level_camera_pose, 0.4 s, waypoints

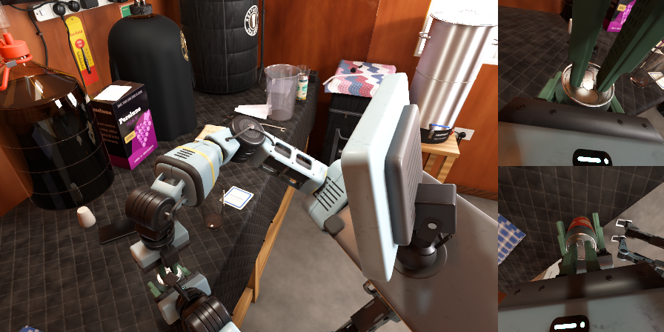R -186 631 417, 0 100 0, 74 0 67, 16. L -207 690 441, -62 37 70, 75 0 66, 65. Camera 789, 0 61 79, 100 0 0
R453658354500600500574500567016 L448673360438537570575500566065

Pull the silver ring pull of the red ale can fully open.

R453658355500600500574500567016 L448674360438537569575500566059
